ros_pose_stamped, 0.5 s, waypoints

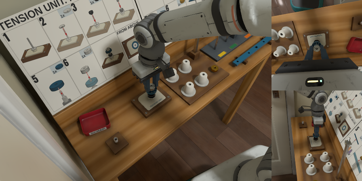R 457 175 98, 0 -1 -100, -19 98 0, 24. Camera 53 379 676, 56 -21 -80, -41 -91 -6
pose: {position: {x: 0.4570, y: 0.1752, z: 0.0976}, orientation: {x: 0.093, y: -0.996, z: 0.002, w: 0.002}}
gripper: {position: 0.0237}

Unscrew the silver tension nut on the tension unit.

pose: {position: {x: 0.4567, y: 0.1754, z: 0.0981}, orientation: {x: -0.206, y: -0.979, z: 0.002, w: 0.003}}
gripper: {position: 0.0387}
